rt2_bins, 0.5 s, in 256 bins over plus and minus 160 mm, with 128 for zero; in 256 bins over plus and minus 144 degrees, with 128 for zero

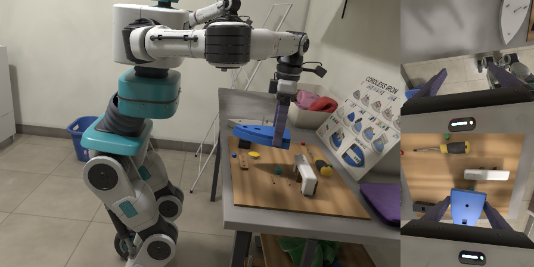R 449 -227 123, 0 -1 -100, -16 -99 1, 100. L 299 356 211, 0 0 -100, 0 -100 0, 128. Base. Camera 229 -1128 451, 0 93 -36, 99 4 10

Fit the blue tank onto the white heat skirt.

0 130 218 128 128 128 120 75 128 128 128 128 128 128 0 128 128 128
